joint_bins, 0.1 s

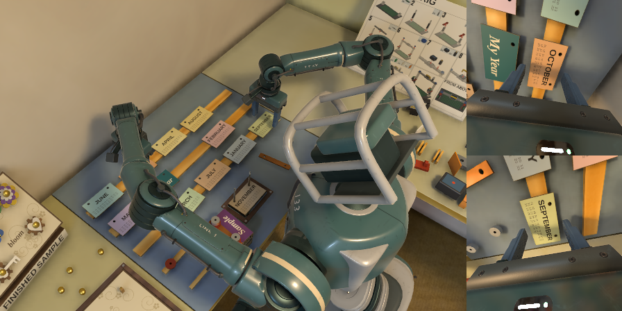R joints 115 60 -113 112 -80 85 -41, 422 -279 42, 1 -1 -100, 100 0 1, 67. L joints 105 10 -116 50 -63 82 -55, 605 109 41, 0 0 -100, 100 0 0, 68. Torso joints 249. Base. Camera -52 549 1055, 36 -50 -79, -79 -61 3

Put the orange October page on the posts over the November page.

128 128 128 128 128 128 128 156 125 128 128 128 127 126 128 157 128 128 128 128
